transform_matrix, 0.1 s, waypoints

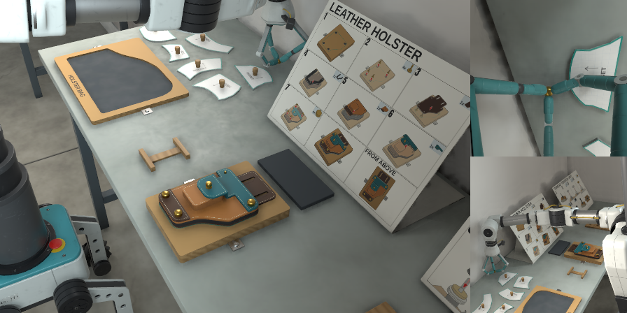R 766 -42 3, 7 0 -100, -76 65 -6, 9, tips 0 -10 166, 9 5 166, -10 6 167. Base. Camera 91 -1044 704, 36 67 -64, 88 -47 0
matrix: -0.644 -0.761 0.074 0.766 -0.764 0.646 -0.004 -0.042 -0.045 -0.059 -0.997 0.003; gripper: 0.009; thumb: 0.000 -0.010 0.166; index: 0.009 0.005 0.166; middle: -0.010 0.006 0.167
base: 0.000 0.000 0.000

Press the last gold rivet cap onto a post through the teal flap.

matrix: -0.646 -0.760 0.070 0.766 -0.762 0.647 -0.003 -0.042 -0.043 -0.055 -0.998 0.008; gripper: 0.000; thumb: 0.000 -0.006 0.164; index: 0.002 0.002 0.162; middle: -0.003 0.002 0.163
base: 0.000 -0.001 0.000
